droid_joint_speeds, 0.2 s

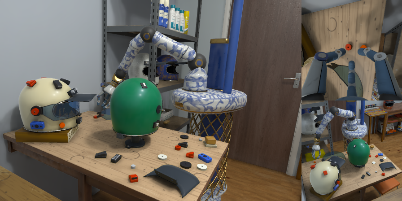R joints 37 58 -22 94 90 31 63, 477 -434 83, 47 -16 -87, -87 11 -49, 36, tips 0 -26 147, 22 13 147, -22 13 147. Torso joints 588. Base. Camera 1078 852 429, -61 -77 -21, -79 61 5

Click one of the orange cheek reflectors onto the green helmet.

[0.07, 0.23, -0.04, -0.17, -0.04, -0.07, 0.75, 0.75, 0.000, 0.000, 0.000, 0.000, 0.000, 0.000, 0.000, 0.000, 0.000, 0.000, 0.000, 0.000, 0.00]
